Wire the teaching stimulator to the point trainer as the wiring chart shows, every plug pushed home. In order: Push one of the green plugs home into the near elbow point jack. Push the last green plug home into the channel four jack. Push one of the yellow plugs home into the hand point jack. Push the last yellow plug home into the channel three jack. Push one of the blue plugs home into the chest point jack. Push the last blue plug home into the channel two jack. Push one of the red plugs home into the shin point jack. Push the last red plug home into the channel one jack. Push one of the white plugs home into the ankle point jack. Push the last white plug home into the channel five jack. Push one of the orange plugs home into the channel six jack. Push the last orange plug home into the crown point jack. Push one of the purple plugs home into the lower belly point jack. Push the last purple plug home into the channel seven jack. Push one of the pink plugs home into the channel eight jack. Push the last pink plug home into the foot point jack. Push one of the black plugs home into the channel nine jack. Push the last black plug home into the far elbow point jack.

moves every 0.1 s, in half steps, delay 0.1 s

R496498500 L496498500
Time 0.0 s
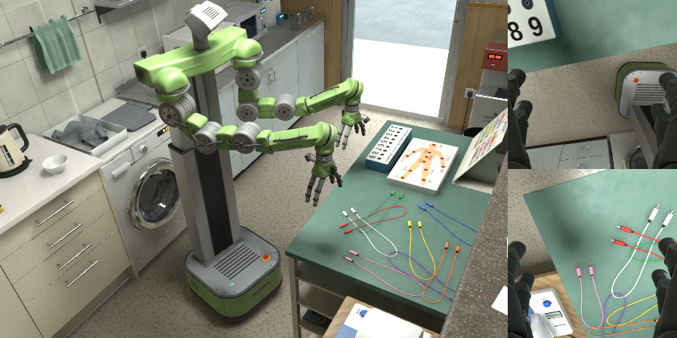C535 R546768589499600501573500568126t518426647i518574647m482574647r482426647e477720621 L591778695500600500427500432126t518574647i518426647m482426647r482574647e519738711

L511486485496502492500
L534468460491506482500
L547456442487508475500
L549450440487510471500
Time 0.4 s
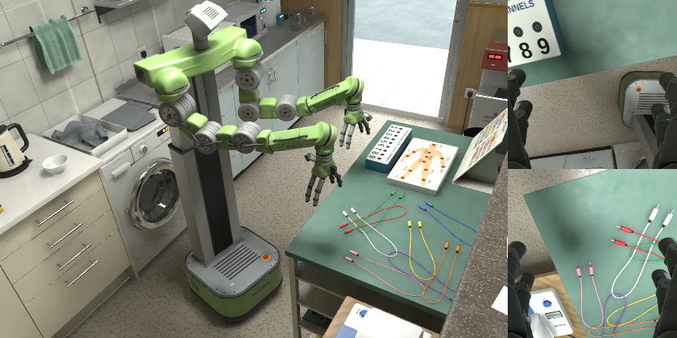C535 R546768589499600501573500568126t518426647i518574647m482574647r482426647e477720621 L599771685513599493424506435126t518574647i518426647m482426647r482574647e521739709

L547446440488510469500
L543444442486510469500
L541440444486510469500
L539436446488510469500
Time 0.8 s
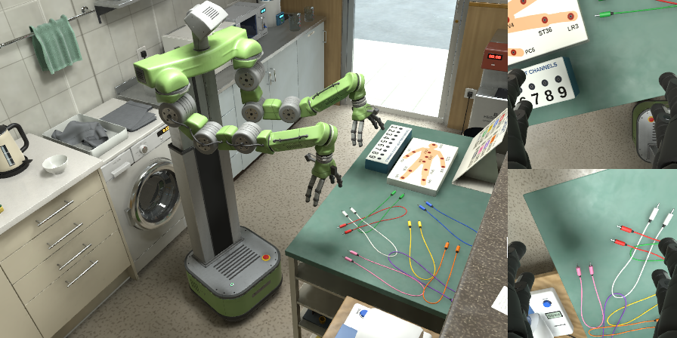C535 R546768589499600501573500568126t518426647i518574647m482574647r482426647e477720621 L609761674531594483422515439126t518574647i518426647m482426647r482574647e525739705

L537432446488510467500
L535432446488510467500
L531430447488510467500
L528426451490510467500
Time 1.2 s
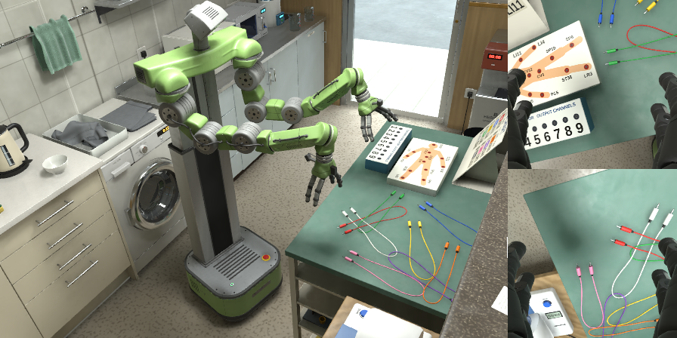C535 R546768589499600501573500568126t518426647i518574647m482574647r482426647e477720621 L618746661550582472422528443126t518574647i518426647m482426647r482574647e528739701

L524422453490508467500
L520422453490508467500
L512442469493506476500
L503472486497504488500
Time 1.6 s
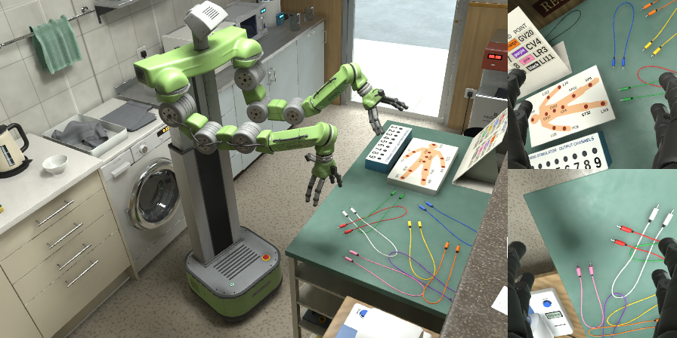C535 R546768589499600501573500568126t518426647i518574647m482574647r482426647e477720621 L623731652564568464426540446126t518574647i518426647m482426647r482574647e529738698

hold
L498500502498500500500
R496498502
L496498500
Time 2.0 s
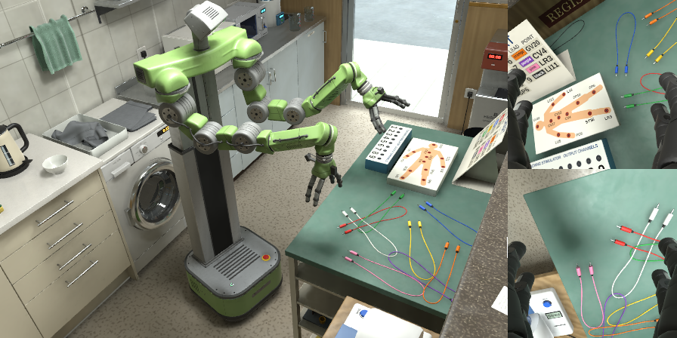C535 R546768589499600501573500568126t518426647i518574647m482574647r482426647e477720621 L624730652564567463427541446126t518574647i518426647m482426647r482574647e529738698

hold
hold
L492496500
L492496500
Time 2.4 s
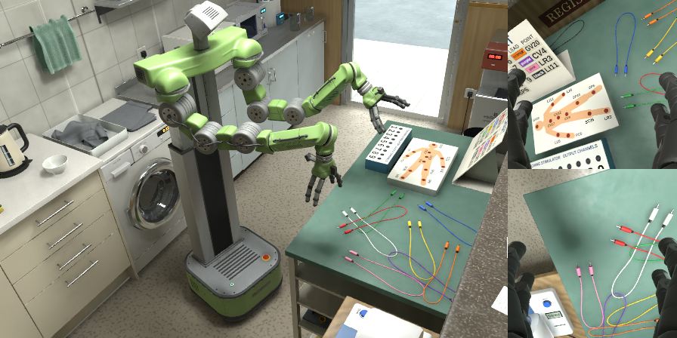C535 R546768589499600501573500568126t518426647i518574647m482574647r482426647e477720621 L623730651564567463427541446126t518574647i518426647m482426647r482574647e529738698

L494496500
hold
hold
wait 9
R465518470500510500500e502496498 Le510510495
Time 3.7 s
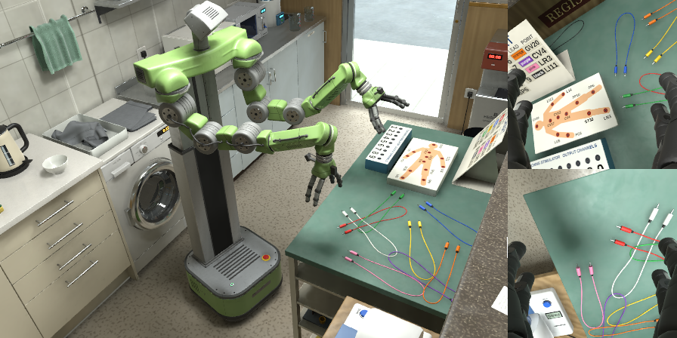C535 R546768589499600501573500568126t518426647i518574647m482574647r482426647e477720621 L623730651564567463427541446126t518574647i518426647m482426647r482574647e529738698

R433538443500520500500
R417544434502524498500
R413540438502524500500
R411538445500524502500
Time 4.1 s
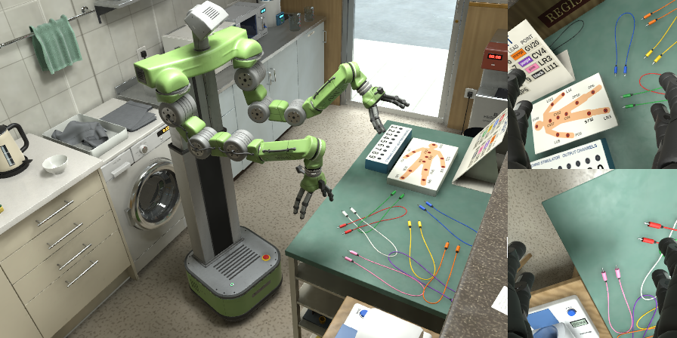C535 R527778574499600502585500553126t518426647i518574647m482574647r482426647e465728616 L623729651564567463426541446126t518574647i518426647m482426647r482574647e530739698

R408538451500524502500
R406536455500524502500
R402532459500524502500
R400530467502526502500
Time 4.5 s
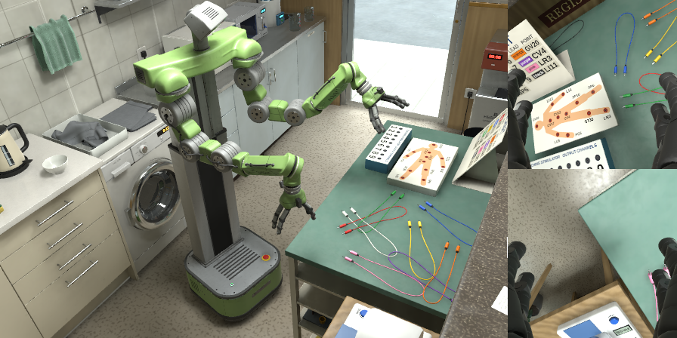C535 R509785566499600502592500538126t518426647i518574647m482574647r482426647e452738615 L623730651564567463426541446126t518574647i518426647m482426647r482574647e530739698

R397528473502526502500
R393524479502526502500
R391520485502528502500
R390516493502528502500e443534517 Le502498498
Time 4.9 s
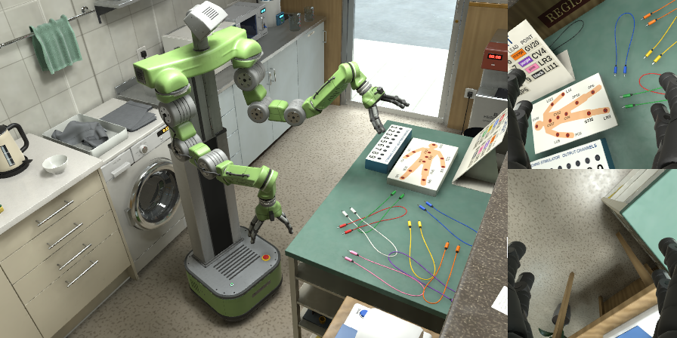C535 R483791561500600503599500516126t518426647i518574647m482574647r482426647e438745618 L623730651564567463426541446126t518574647i518426647m482426647r482574647e530739698

R390514499502528502500
R390510505502530502500
R391504511502530502500
R391498519502530502500
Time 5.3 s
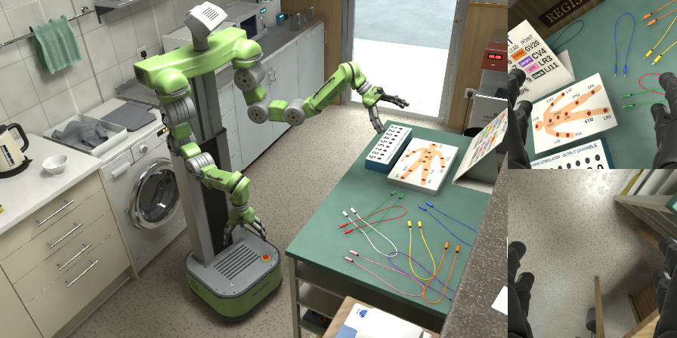C535 R462793562501600504600499496126t518426647i518574647m482574647r482426647e425751625 L623729651564567463427541446126t518574647i518426647m482426647r482574647e530739698

R393494525502532502500e452496544
R394488531502534502500
R402484533502532502500
R441490521502520502500
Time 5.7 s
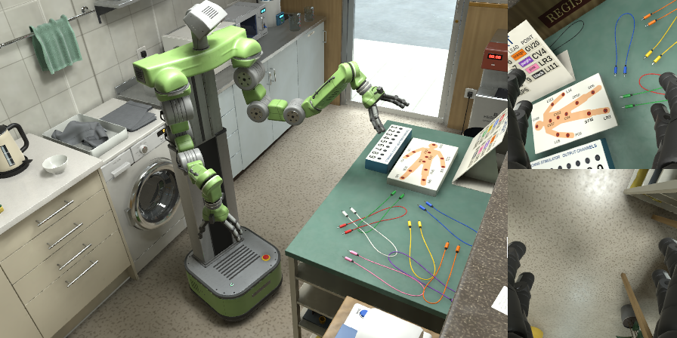C535 R439790568502600504596499472126t518426647i518574647m482574647r482426647e415750636 L623730651564567463427541446126t518574647i518426647m482426647r482574647e530739698

R482496507
hold
hold
R498500500 B500501499
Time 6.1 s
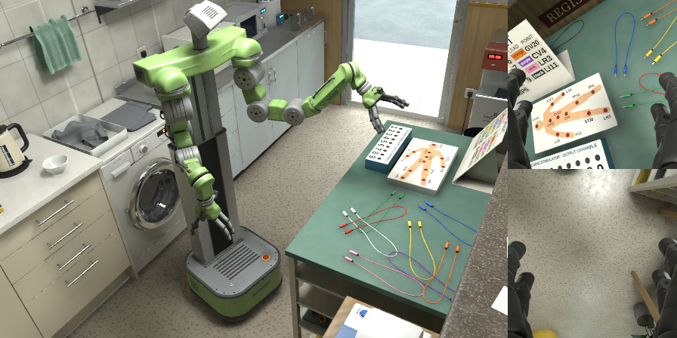C535 R437790569501600505595500469126t518426647i518574647m482574647r482426647e414750637 L623730651564567463427541446126t518574647i518426647m482426647r482574647e530739698

B501506492
B504516479
B506528464
B509539451
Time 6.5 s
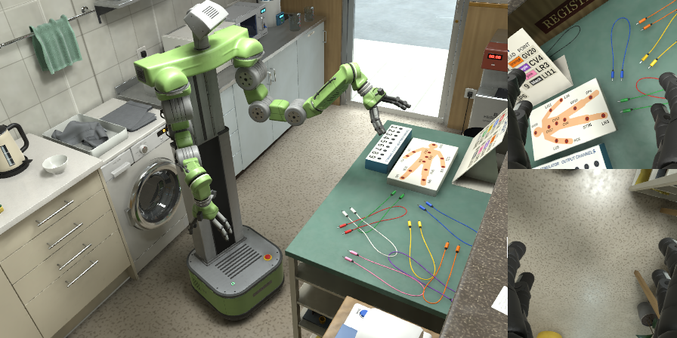C535 R434791572502600505593500463126t518426647i518574647m482574647r482426647e416750642 L624729642562567459424541450126t518574647i518426647m482426647r482574647e535739695

B511547441
B513552434
B514554430
B514554430
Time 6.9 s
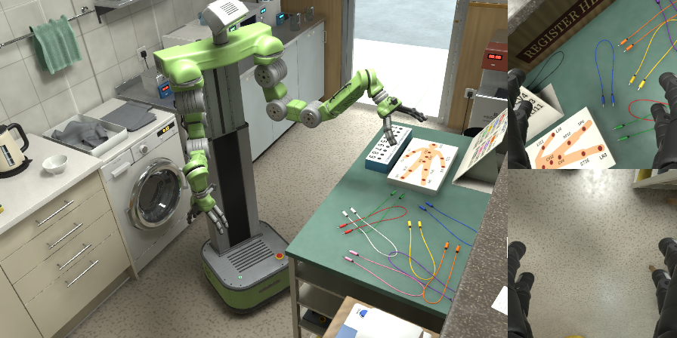C535 R430790587502600504582500443126t518426647i518574647m482574647r482426647e426750656 L632730613551567446414540469126t518574647i518426647m482426647r482574647e553739685

B513552434
B512547440
B510538450
B507529462
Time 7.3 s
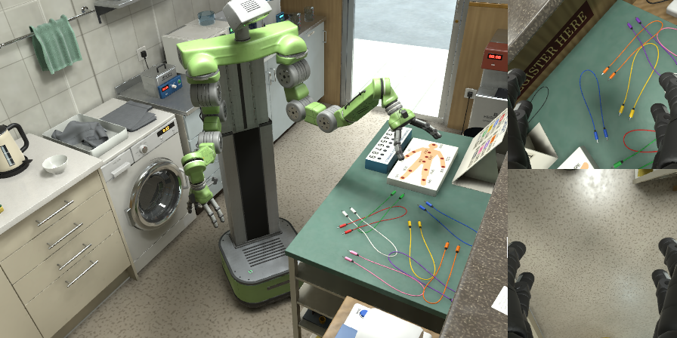C535 R429790596503600504572501431126t518426647i518574647m482574647r482426647e436750668 L632730591542567439410540482126t518574647i518426647m482426647r482574647e567739673

B504518477
B501507491
hold
hold
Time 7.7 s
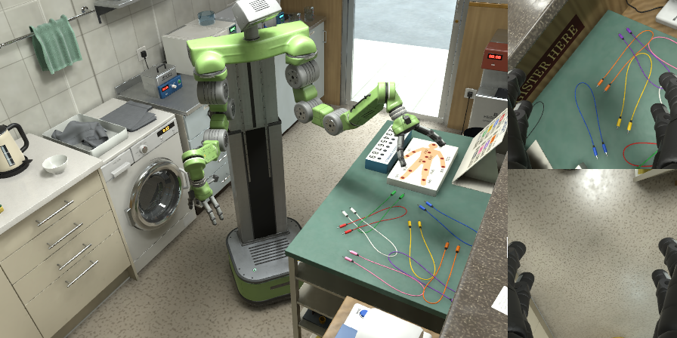C535 R428790599503600504570500428126t518426647i518574647m482574647r482426647e439750670 L631730585540567437410541486126t518574647i518426647m482426647r482574647e570739670

hold
hold
hold
hold
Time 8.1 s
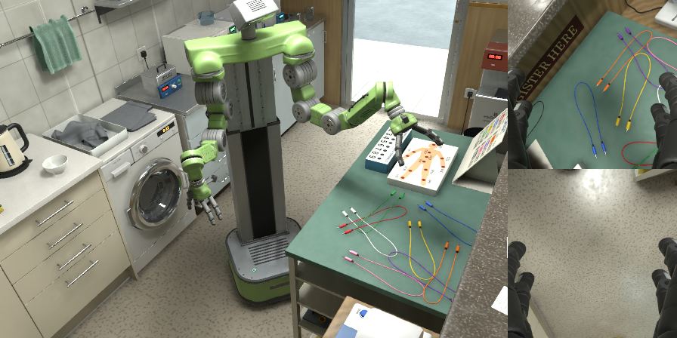C535 R428790599503600504570500428126t518426647i518574647m482574647r482426647e439750670 L630730585540567437410541486126t518574647i518426647m482426647r482574647e570739670

hold
hold
hold
L498502510514504495500t500497500i500503500m500503500r500497500
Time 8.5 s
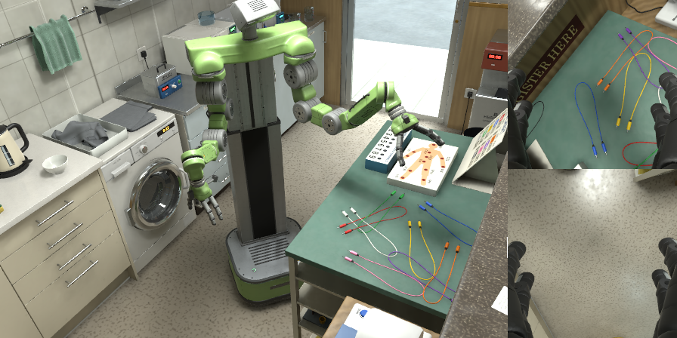C535 R428790599503600504570500428126t518426647i518574647m482574647r482426647e439750670 L630729585540567437410541486126t518574647i518426647m482426647r482574647e570739670

L499510520528506491500t500491500i500509500m500509500r500491500
L499522528534506492500t500488500i500512500m500512500r500488500
L498538536534508492500t500490500i500511500m500511500r500489500
L496550546534510492500t500493500i500511500m500511500r500489500
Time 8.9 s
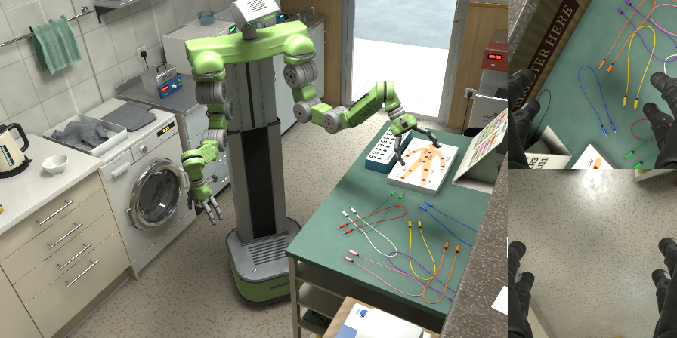C535 R428790599503600504570500428126t518426647i518574647m482574647r482426647e439750670 L630735591542577452412548502108t518562647i518438647m482438647r482562647e569737668

L495562556534510494500t500494500i500511500m500511500r500489500
L495572560534510496500t500495500i500511500m500511500r500489500
L495576560532508496500t500494500i500511500m500511500r500489500
L495578558530508498500t500493499i500511495m500511495r500489495
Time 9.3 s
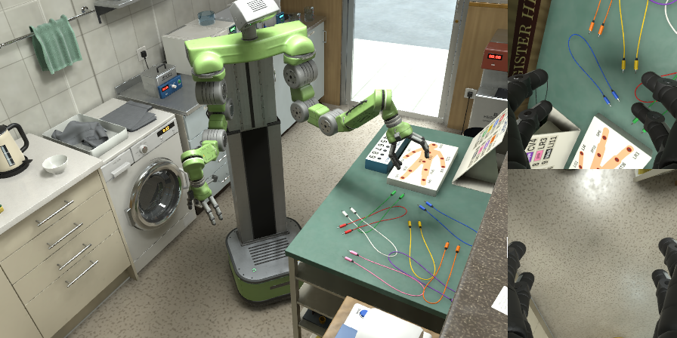C535 R428790599503600504570500428126t518426647i518574647m482574647r482426647e439750670 L630751604543585470416550521088t518555647i518451647m482451647r482549647e566743673

L493580558530510499500t500492500i500511491m500511491r500489491
L493582558530510499500t500491499i500512485m500512485r500488485
L495582558528508499500t500491496i500512488m500512488r500488488
L495580558528508501500t500491492i500511493m500511493r500489493e487538521
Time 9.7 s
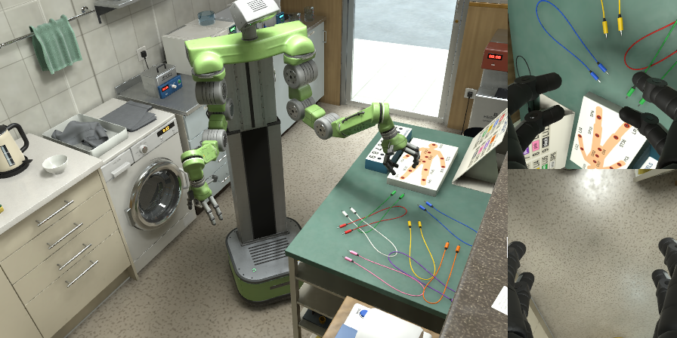C535 R428790599503600504570500428126t518426647i518574647m482574647r482426647e439750670 L629769617542590486418544537060t518544645i518467633m482467633r482532633e561751680

L495580556528510503500t500491489i500511498m500511498r500489498
L495582556530510503500t500488488i500506499m500506499r500494499
L495582554530510503500t500490492i500506500m500506500r500494500
L495582554532510504500t500492496i500505500m500505500r500495500
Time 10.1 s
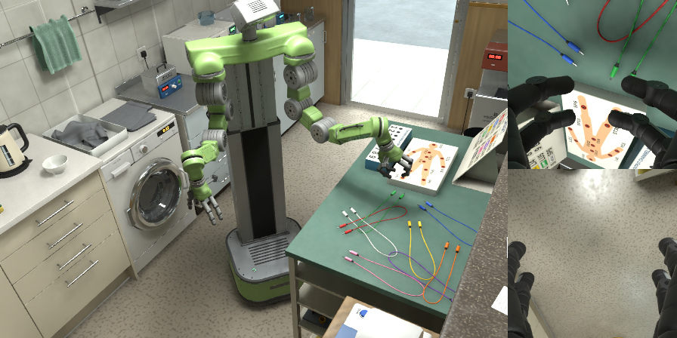C535 R428790599503600504570500428126t518426647i518574647m482574647r482426647e439750670 L628788630539592503421532553037t518530632i518477631m482477631r482523631e558758684

L495578552534512506500t500494499i500504500m500504500r500496500
L496572544534512508500t500495500
L498562536532512508500t500493500
L499550524532512510500t500496499i500504498m500504498r500496498
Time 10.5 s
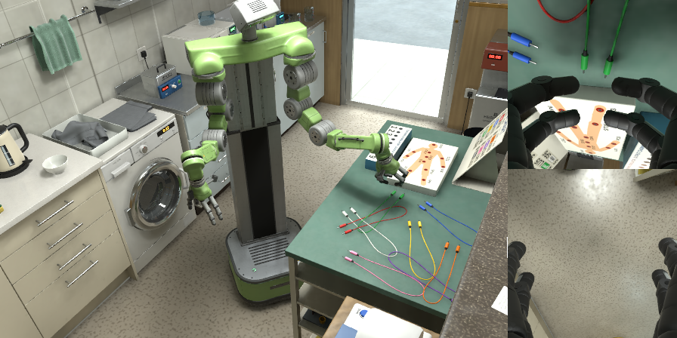C535 R428790599503600504570500428126t518426647i518574647m482574647r482426647e439750670 L627804640536591522426513565026t518522631i518481631m482481631r482519631e558762685

L497538516530510509500t500499500i500501500m500501500r500499500
L500518508518506507500t500499499i500503499m500503499r500497499
Lt500499500i500498501m500498501r500502501
hold
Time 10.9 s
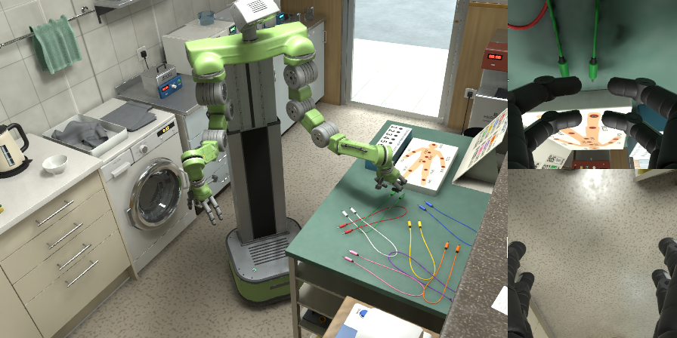C535 R428790599503600504570500428126t518426647i518574647m482574647r482426647e439750670 L627809642533588534429500570021t518520630i518483630m482483630r482517630e560761682

L498498504
L498500504500500498500i500499500m500499500r500501500
L500514504506500492500
L500528506515500485500
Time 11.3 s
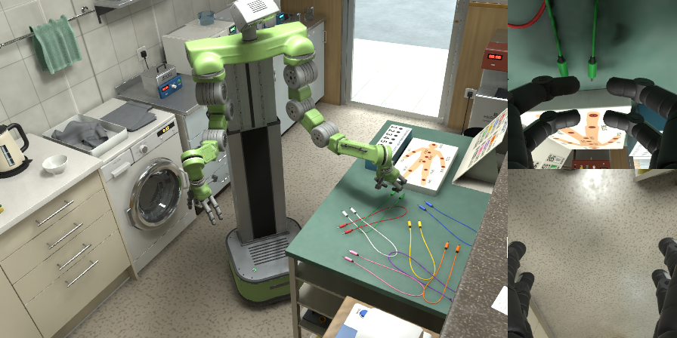C535 R428790599503600503570500428126t518426647i518574647m482574647r482426647e439750670 L627810643535587535429500570022t518519630i518481631m482481631r482519631e559762682

L500536506519500481500
L498536506519500481500
L498534504519502479500
L500530504519502481500
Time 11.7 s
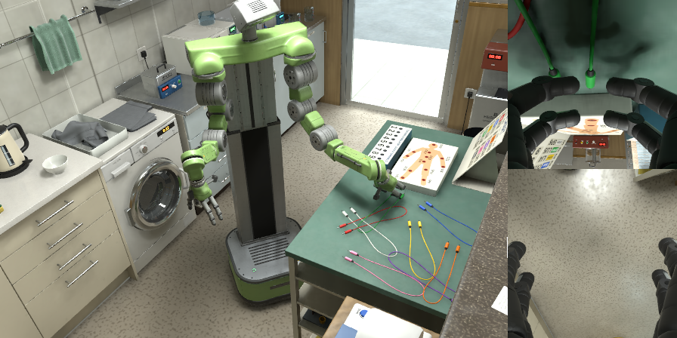C535 R428790599503600504570500428126t518426647i518574647m482574647r482426647e439750670 L628819644548573549429500570022t518519630i518481631m482481631r482519631e557765679

L507518510511500489500
L515506519
L519504523
L519506521
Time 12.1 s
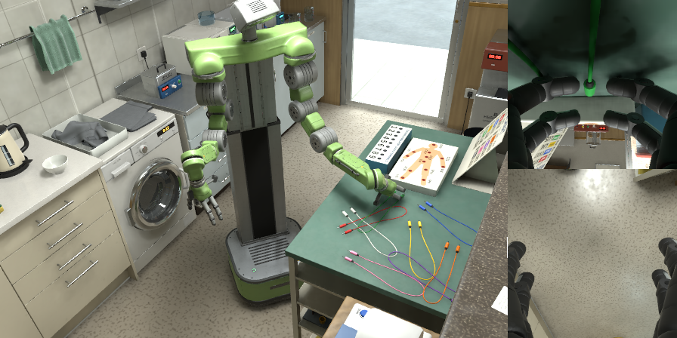C535 R428790599503600504570500428126t518426647i518574647m482574647r482426647e439750670 L631821647550570551429500570022t518519630i518481631m482481631r482519631e558766679

L511506513
hold
Lt500500501
hold
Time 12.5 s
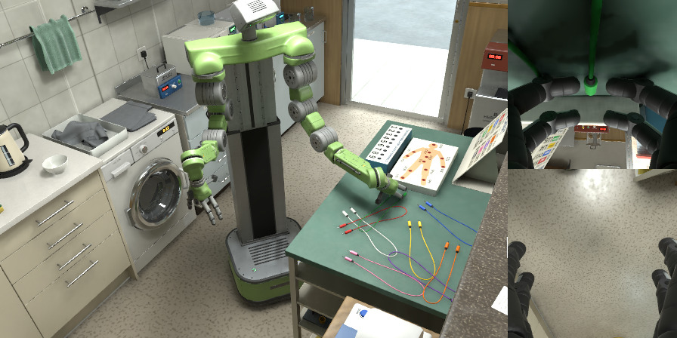C535 R428790599503600504570500428126t518426647i518574647m482574647r482426647e439750670 L632821648551570551429501570022t518519630i518481630m482481631r482519631e558766680

Lt500498501i500502501m500503500r500497500
Lt500496501i500504501m500505500r500495500
hold
Lt500497500i500505500m500505500r500495500
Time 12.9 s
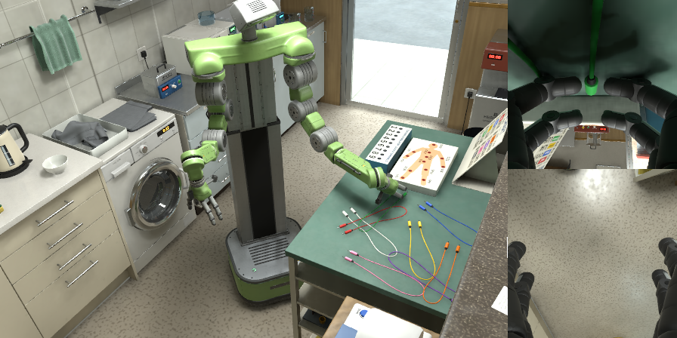C535 R428790599503600504570500428126t518426647i518574647m482574647r482426647e439750670 L632821648551570551429501570016t518516630i518484630m482485631r482515631e558766680

Lt500497500i500505500m500505500r500495500
Li500505500m500505500r500495500
Lt500497501i500504501m500505500r500495500
Lt500502501i500499501m500505500r500495500
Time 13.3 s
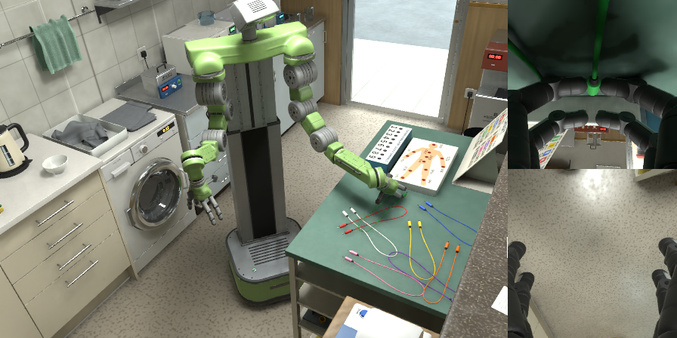C535 R428790599503600504570500428126t518426647i518574647m482574647r482426647e439750670 L632821648550570551429501570009t518513630i518488630m482490631r482510631e558766680

Lm500505500r500495500
Lt500499500i500503499m500502499r500498499
Lt500495498i500508496m500507495r500493495
Lt500491496i500513493m500512491r500488491
